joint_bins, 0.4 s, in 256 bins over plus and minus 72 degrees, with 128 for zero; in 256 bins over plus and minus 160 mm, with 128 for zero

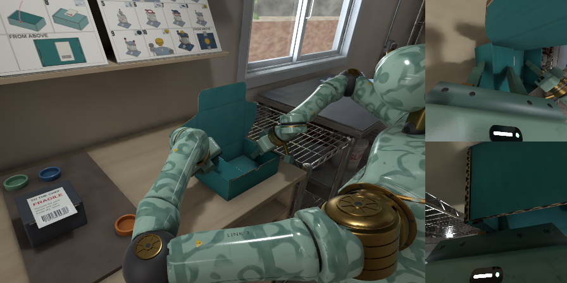R joints 123 24 -111 119 -146 90 -105, 550 -74 28, 58 -1 -81, 2 100 -1, 9. L joints 90 57 -69 114 109 -65 61, 561 148 68, 34 -62 -71, -27 -79 55, 49. Torso joints 195. Base. Camera 56 618 521, 64 -61 -47, -67 -74 5

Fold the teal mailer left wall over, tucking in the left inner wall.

128 128 128 128 128 128 128 10 128 128 127 127 129 127 127 124 128 128 128 128
